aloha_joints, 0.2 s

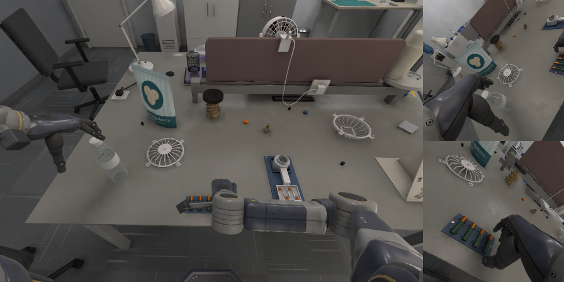R joints 27 47 -104 115 8 -97 86, 369 -19 32, 0 0 -100, 100 -1 0, 42, tips 15 8 125, 15 86 126, 6 43 74, -10 41 66, -22 39 59. L joints 78 63 -47 111 79 -101 -7, 408 338 254, 0 0 -100, -91 42 0, 96, tips 15 12 123, 21 -106 124, 4 -106 125, -13 -107 122, -28 -104 102. Torso joints 516. Base. Head 0 48. Camera 111 1 625, 67 0 -75, 0 -100 0
[1.356, 1.102, -0.814, 1.941, 1.373, -1.757, -0.120, 1.00, 0.015, 0.012, 0.123, 0.021, -0.106, 0.124, 0.004, -0.106, 0.125, -0.013, -0.107, 0.122, -0.028, -0.104, 0.102, 0.473, 0.822, -1.807, 2.012, 0.147, -1.689, 1.496, 0.44, 0.015, 0.008, 0.125, 0.015, 0.086, 0.126, 0.006, 0.043, 0.074, -0.010, 0.041, 0.066, -0.022, 0.039, 0.059, 0.516, 0.000, 0.000, 0.000, 0.002, 0.839]

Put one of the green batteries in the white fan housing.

[1.356, 1.101, -0.814, 1.940, 1.373, -1.757, -0.121, 1.00, 0.015, 0.012, 0.123, 0.021, -0.106, 0.124, 0.004, -0.106, 0.125, -0.013, -0.107, 0.122, -0.028, -0.104, 0.102, 0.490, 0.809, -1.839, 1.993, 0.125, -1.659, 1.506, 0.44, 0.015, 0.008, 0.125, 0.015, 0.087, 0.126, 0.006, 0.043, 0.074, -0.010, 0.041, 0.066, -0.022, 0.039, 0.059, 0.516, 0.000, 0.000, 0.000, 0.001, 0.839]
